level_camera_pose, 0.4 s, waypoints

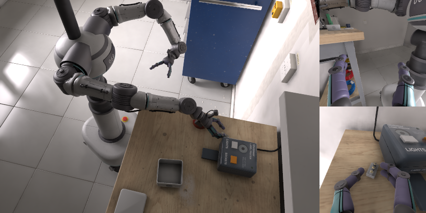R 237 803 415, 81 47 -36, -30 -20 -93, 27, tips 0 -20 96, 8 18 97, -8 18 97. L 6 865 766, -55 7 -83, -83 12 55, 83, tips 0 50 96, 8 -49 97, -8 -49 97. Camera 1732, 0 84 55, 100 0 0
R559701354581547464470480407027t500500500i500500500m500500500 L501716441445507417417512555083t500500500i500500500m500500500

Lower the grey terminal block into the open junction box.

R560705353581547464470480407030t500499500i500502500m500502500
